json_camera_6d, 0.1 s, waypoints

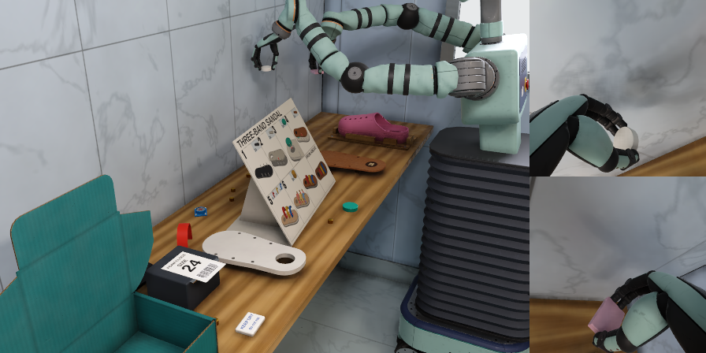R 194 -400 1984, 2 92 39, -33 -37 87, 41, tips 13 11 105, 20 65 105, 6 64 105. L 5 -359 1732, 2 92 40, 98 7 -20, 28, tips 13 -18 105, 20 -58 106, 5 -59 106. Base. Camera 695, -2 -92 -40
{"right": {"position": [0.194, -0.400, 1.984], "rotation": [-0.942, 0.151, -0.299, -0.334, -0.366, 0.869], "gripper": 0.041, "thumb": [0.013, 0.011, 0.105], "index": [0.020, 0.065, 0.105], "middle": [0.006, 0.064, 0.105]}, "left": {"position": [0.005, -0.359, 1.732], "rotation": [0.213, -0.394, 0.894, 0.977, 0.066, -0.203], "gripper": 0.028, "thumb": [0.013, -0.018, 0.105], "index": [0.020, -0.058, 0.106], "middle": [0.005, -0.059, 0.106]}, "base": [0.000, 0.000, 0.000]}

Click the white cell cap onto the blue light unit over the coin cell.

{"right": {"position": [0.194, -0.400, 1.984], "rotation": [-0.942, 0.153, -0.297, -0.334, -0.374, 0.865], "gripper": 0.027, "thumb": [0.013, 0.022, 0.104], "index": [0.019, 0.061, 0.105], "middle": [0.005, 0.058, 0.104]}, "left": {"position": [0.005, -0.359, 1.733], "rotation": [0.213, -0.395, 0.894, 0.977, 0.066, -0.203], "gripper": 0.014, "thumb": [0.013, -0.025, 0.103], "index": [0.020, -0.055, 0.105], "middle": [0.005, -0.055, 0.105]}, "base": [0.000, 0.001, 0.000]}
